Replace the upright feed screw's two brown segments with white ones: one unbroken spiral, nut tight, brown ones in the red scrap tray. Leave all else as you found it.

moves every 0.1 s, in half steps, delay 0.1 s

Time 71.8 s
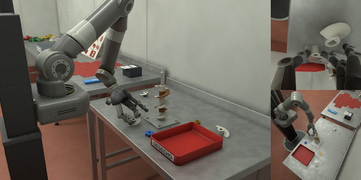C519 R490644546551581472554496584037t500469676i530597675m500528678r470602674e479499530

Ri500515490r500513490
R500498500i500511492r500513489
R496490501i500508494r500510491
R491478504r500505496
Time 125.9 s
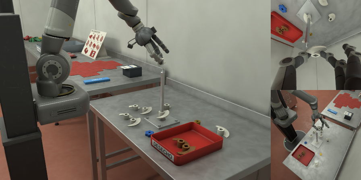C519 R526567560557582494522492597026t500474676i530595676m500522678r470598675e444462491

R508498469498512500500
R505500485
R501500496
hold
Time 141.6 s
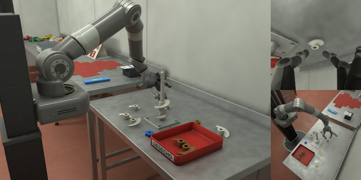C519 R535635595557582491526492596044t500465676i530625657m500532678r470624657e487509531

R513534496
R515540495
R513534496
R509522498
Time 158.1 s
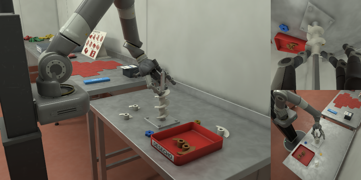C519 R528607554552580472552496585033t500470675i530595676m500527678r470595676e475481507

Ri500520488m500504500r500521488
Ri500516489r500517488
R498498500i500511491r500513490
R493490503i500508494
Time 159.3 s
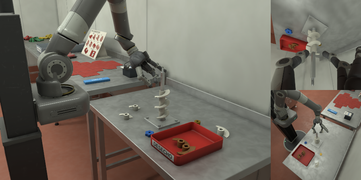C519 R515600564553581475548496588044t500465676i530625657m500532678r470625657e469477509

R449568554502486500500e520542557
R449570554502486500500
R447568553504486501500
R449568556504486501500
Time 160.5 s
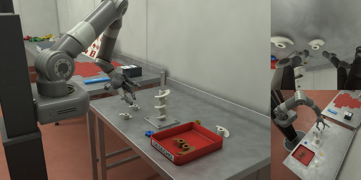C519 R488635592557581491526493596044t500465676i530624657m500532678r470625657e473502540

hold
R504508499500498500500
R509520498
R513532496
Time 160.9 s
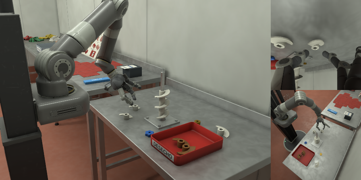C519 R489636592558581492525492597044t500465676i530624657m500532678r470625657e473503540

R515540495
R515536497500498500500
R509524498
R504510499
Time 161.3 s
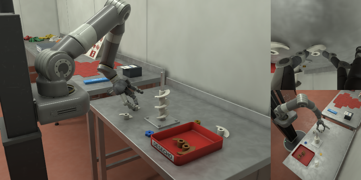C519 R492644592557581492524493597044t500465676i530624657m500532678r470625657e475508543

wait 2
Rt500503500m500496500
Rt500511500m500488500
Rt500511500
Rt500511500m500488500
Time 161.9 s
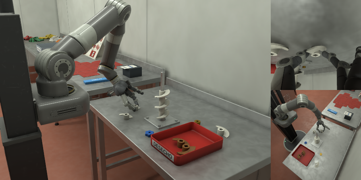C519 R492644592558581492524493597038t500468676i530624657m500529678r470625657e476509543

Rt500499500m500499499
Rt500504498i500497503m500490496r500497503
Rt500510496i500493506m500481492r500493506
Rt500515495i500493506m500477491r500493506
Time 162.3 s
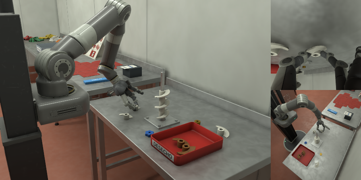C519 R492644592558581492524493597029t500472676i530624657m500524678r470625657e476509543

R500498498t500515495i500492506r500492506
R500490500t500516495i500492506m500478492r500492506
R500476500i500492506r500492506
R502456498i500492505r500492505
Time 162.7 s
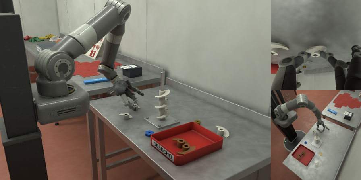C519 R492644592557581492524493597026t500473676i530615665m500522677r470615665e475508543

R505436493i500492505r500492505e496456465
R511424486i500492505r500492505
R520418481500502500500i500492505r500492505
R527414473
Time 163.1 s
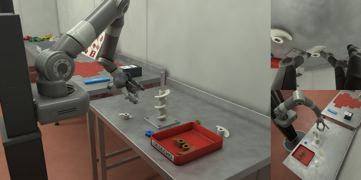C519 R494631590558581492524492597026t500473676i530606671m500522677r470606671e474498535

R533414465
R536414462500502500500
R536414462e479444429
R535414464498502500500
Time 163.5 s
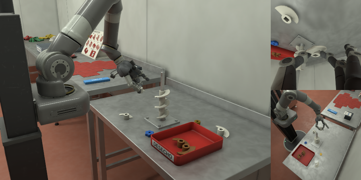C519 R500611583557581492525492597026t500473676i530600675m500522677r470600674e470484521

R538416460
R536416462500504500500
R536414462
R536414462
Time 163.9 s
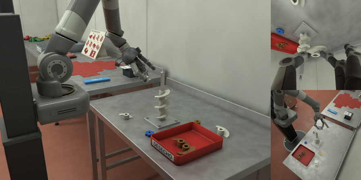C519 R508592574557581491526492596026t500473676i530600675m500522677r470600675e461472505

R538416460498502500500
R543422455
R548434450
R551456446500504500500e469486468
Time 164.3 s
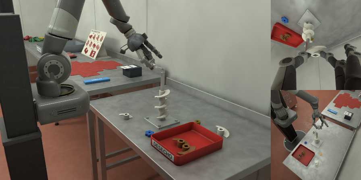C519 R517574565557581490527492596026t500473676i530600675m500522677r470600675e448464494

R546476451
R535490466
R520496477
hold
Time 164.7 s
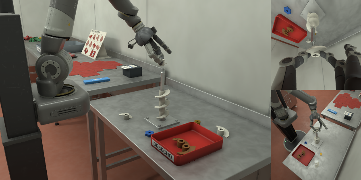C519 R527567555557582490529492596026t500473676i530600675m500522677r470600675e443462488

R503500496
R500500500
hold
hold
R500508500498504502500
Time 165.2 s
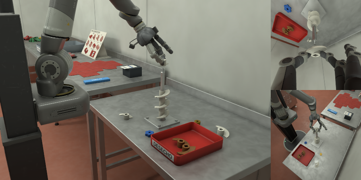C519 R528567554557582489529492596026t500473676i530600675m500522677r470600675e443462488

R500518500496506501500
R502528500498504502500
R502534500
R500536500
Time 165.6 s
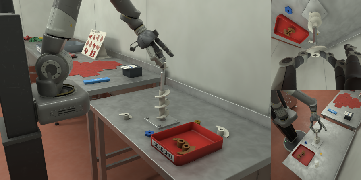C519 R528572553556582486532495595026t500473676i530600675m500522677r470600675e447463489

R500538500
R498550500
R500560500
R500570500e552526516
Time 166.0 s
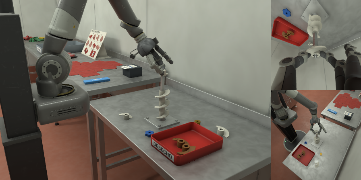C519 R528582554556582486532495595026t500473676i530600675m500522677r470600675e454465492

R498574500
R500564500500500500500
R500546500
R498530498
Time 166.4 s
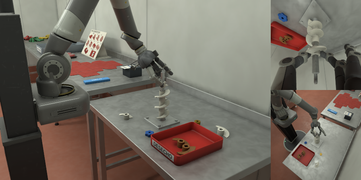C519 R528597554555582486532495595026t500473676i530600675m500522677r470600675e465471496

R498518500
R500508500
hold
hold
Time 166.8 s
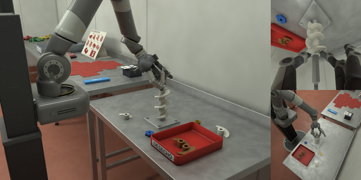C519 R528600554556582486532495595026t500473676i530600675m500522678r470600675e467473497

Rt500512496m500484495
Rt500504499m500494499
Rt500499500m500501500
Rt500498500m500502500
Rt500497500m500503500
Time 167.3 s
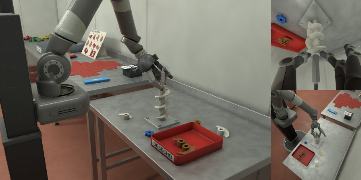C519 R528600554556582486532495595028t500472676i530600675m500523678r470600675e467473497

Rt500496500m500503500
Rt500493500i500512493m500508500r500512493
Rt500495500i500514491m500506500r500515491
Ri500513491m500505500r500513491
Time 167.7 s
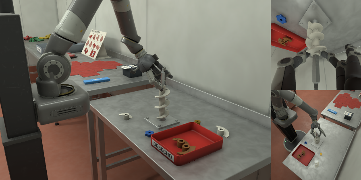C519 R528600554556582486532495595039t500467676i530605672m500529678r470606672e467473497

Ri500510493r500508494
R500498500i500512490r500505496
R494490501i500510492r500507495
R487480504i500507494r500512490
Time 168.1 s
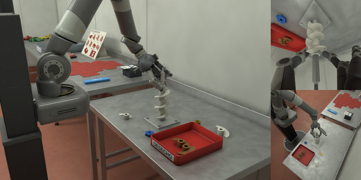C519 R528600554555582486532495595044t500465676i530619661m500532678r470614666e467473497

R476464508
R467450512r500506495
R468448520500504502500r500502498
R476456530499508504500r500501499
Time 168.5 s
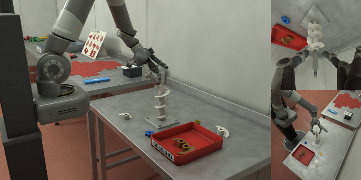C519 R522591556556582486532495595044t500465676i530624657m500532678r470624658e460469496

R496472546501516506500
R516488558505526507500e551534534
R532498559504530509500
R545502551504532511500
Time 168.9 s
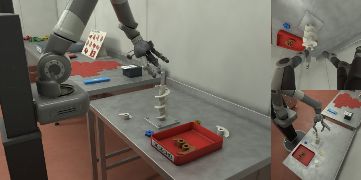C519 R522586566549585480546495588044t500465676i530624657m500532678r470625657e463472500

R559500535506532509500
R574500518507532507500
R590500496507532505500
R597502479507528505500
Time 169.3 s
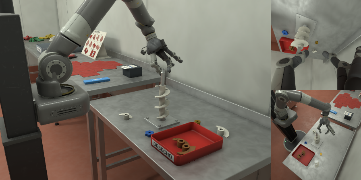C519 R536586573536589472568496574044t500465676i530624657m500532678r470625657e475482508

R598506467509528506500e550540491
R590512462509532506500e551544489
R581520458509532504500
R571526458509532504500
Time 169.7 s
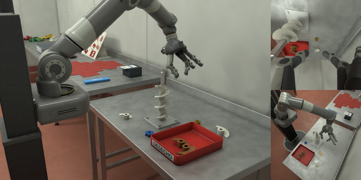C519 R557588565524592471584496555044t500465676i530624657m500532678r470625657e486492508

R561532454509532504500
R551538453512532502500
R544542451512532502500
R538544450512532502500
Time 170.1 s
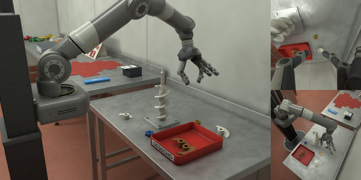C519 R570596555514595473595495531044t500465676i530624657m500532678r470625657e495500506

R535548452510532502500
R536548450510532500500e529532463
R534548449512532500500
R534546447512532500500
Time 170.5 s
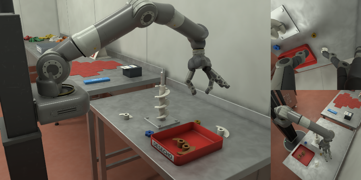C519 R578607544506597478600495506044t500465676i530624657m500532678r470625657e501508499

R534546449511532498500
R533546451511532498500
R534548449513532498500
R534548449511532496500
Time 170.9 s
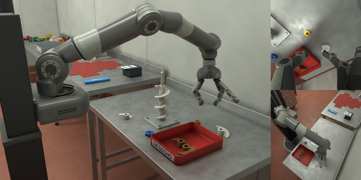C519 R585617533502599486598495480044t500465676i530624657m500532678r470625657e506515492

R534546449511532496500
R531546451511532496500e516534458
R531544453509530494500
R528540458509526494500
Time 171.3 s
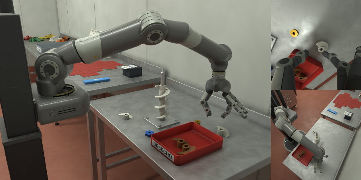C519 R593628522502600493590495456044t500465676i530624657m500532678r470625657e510522483

R520528469507520495500
R512516480503512496500
R505508493500506498500
hold
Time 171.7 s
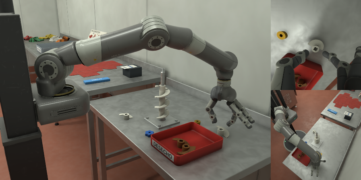C519 R597634516504600497583495444044t500465676i530624657m500532678r470625657e512526478

hold
hold
R500508498
R500520498
R500534498
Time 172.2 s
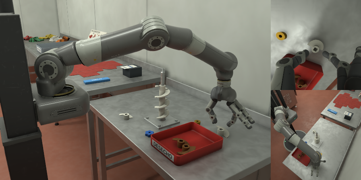C519 R597634516504600497582495444044t500465676i530624657m500532678r470625657e512527479

R500540498
R500536500
R500524500
hold
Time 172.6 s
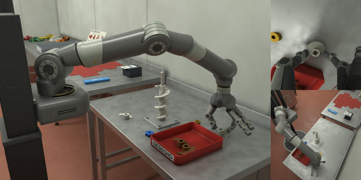C519 R597642516504600497583495444044t500465676i530624657m500532678r470625657e513532479

hold
R500500500
hold
Rt500504500m500495500
Rt500512500m500488500
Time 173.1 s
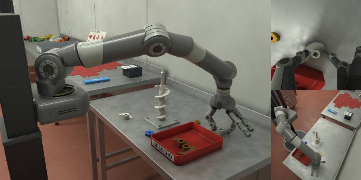C519 R597644516504600497582495444044t500465676i530624657m500532678r470625657e513532479

Rt500512500m500488500
Rt500512500m500488500
Rt500502499m500495498r500499500
Rt500507497i500496504m500486494r500496503
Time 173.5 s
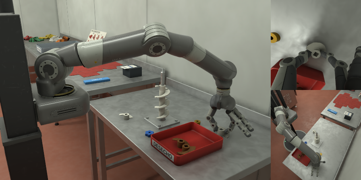C519 R597644516504600497582495444027t500474677i530624657m500524680r470625657e513532479

Rt500512494i500493506m500478490r500493506
Rt500515494i500493506m500477490r500492506
R500498500t500517494i500492506m500477491r500492506
R500488500i500492506r500492506
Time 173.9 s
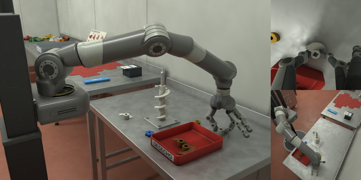C519 R597644516504600497582495444026t500474676i530618663m500522678r470617663e513532479

R500472500i500492506r500492505
R495448503500502500500t500516495i500492505r500492505
R489428506500508500500i500492505r500492505e485452491
R475418514500518500500r500492505e479440492
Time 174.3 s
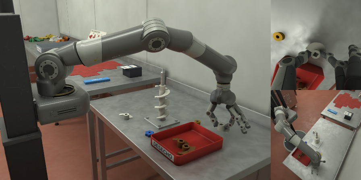C519 R596635516504600497582495442026t500474676i530608670m500522678r470608669e512528479

R461418521500526500500i500493504r500492505e472430499
R450422527500532502500r500491504e469428504
R446426529500536502500e466430508
R446430529500538502500i500497501r500495502e464434510
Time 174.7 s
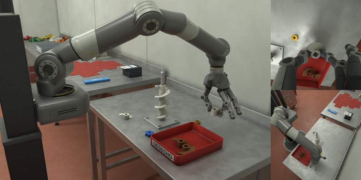C519 R587618521504600496567494426026t500474676i530601674m500522678r470598675e506513478

R446430531500538502500e463440512
R445430533500538502500i500497501
R443430532500538502500i500496502
R444432530500538502500
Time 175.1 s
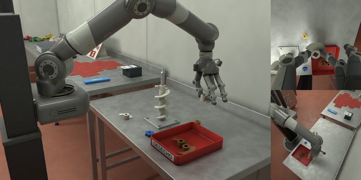C519 R575602528503600495543494410026t500474676i530598675m500522678r470595676e498498480

R446432531500538502500
R446430531500536502500
R445430533500536502500e456458508
R446432531500538500500
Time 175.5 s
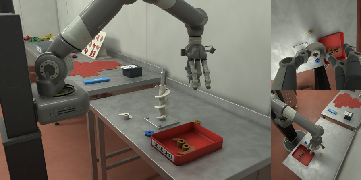C519 R562586535501600494515494401026t500474676i530595676m500522678r470595676e487486484

R446436531500538502500
R441440534500538502500
R439450535500536502500
R435458535500536500500
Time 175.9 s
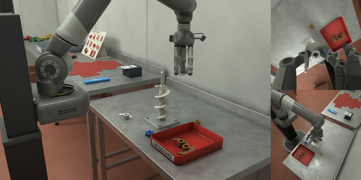C519 R549573542499600494485494401026t500474676i530595677m500522678r470595676e476477486

R432468536500536500500
R432478538500534502500
R439486535500532502500e471486505
R457494525500522502500
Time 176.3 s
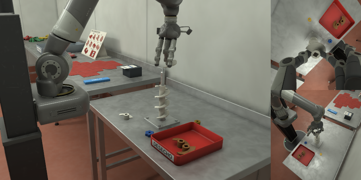C519 R534566550498600495458494409026t500474676i530595677m500522678r470595676e466471490

R473498511500512502500
R489500506502506500500
hold
R500500500
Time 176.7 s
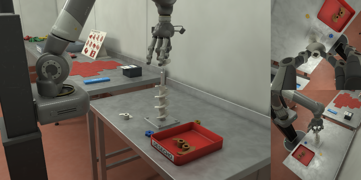C519 R529566553497600495450495414026t500474676i530595677m500522678r470595676e463469490

R500500500
R500502500
R500508500500498500500
R502518500500498498500
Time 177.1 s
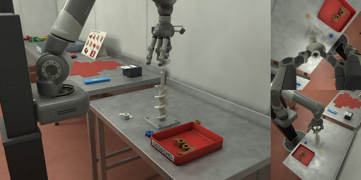C519 R529566553497600496450495413026t500474676i530595677m500522678r470595676e463469490

R502530500
R502536500
R502538500
R500540500
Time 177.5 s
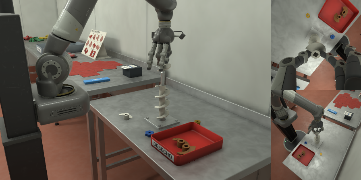C519 R529573553498600496451495413026t500474676i530595677m500522678r470594676e464470490

R498550500
R500560500
R500560500
R500550500e522514500
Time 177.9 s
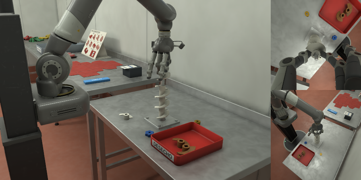C519 R529585553498600496451495413026t500474676i530595677m500523678r470594676e468473492

R500534500
R500520498
R500508500
hold
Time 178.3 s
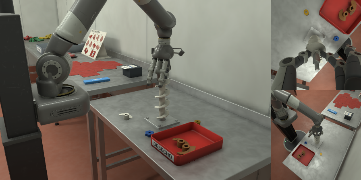C519 R529592553498600496451495413026t500474676i530595677m500523678r470594676e472475492

hold
Rt500512496m500482494
Rt500504499m500494499
Rt500499500m500501500
Rt500498500m500502500
